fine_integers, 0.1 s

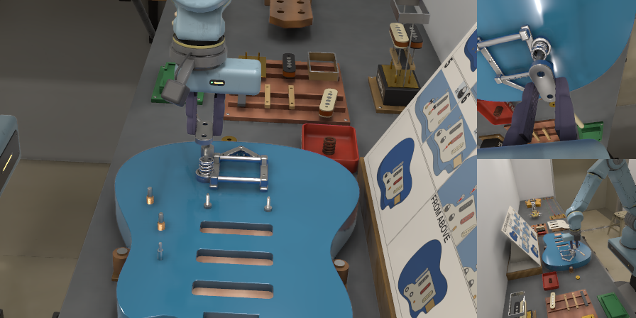R 470 33 110, -1 0 -100, -100 0 1, 21. Base. Camera 525 -871 583, 0 87 -50, 100 2 4
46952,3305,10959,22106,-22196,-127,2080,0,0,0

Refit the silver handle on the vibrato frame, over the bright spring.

47272,2831,10874,22053,-22253,-83,1268,5,-16,1
